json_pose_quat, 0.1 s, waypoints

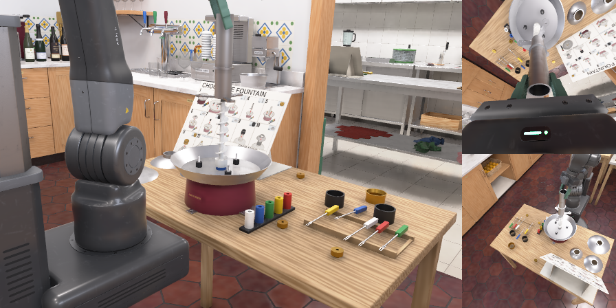R 426 32 1234, 30 -17 -94, 51 86 0, 44. Base. Camera -366 -697 1219, 72 63 -29, 67 -75 3
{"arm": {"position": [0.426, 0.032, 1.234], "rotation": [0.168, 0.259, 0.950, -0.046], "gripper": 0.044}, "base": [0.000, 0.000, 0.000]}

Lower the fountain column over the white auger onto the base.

{"arm": {"position": [0.426, 0.032, 1.199], "rotation": [0.164, 0.258, 0.951, -0.046], "gripper": 0.033}}
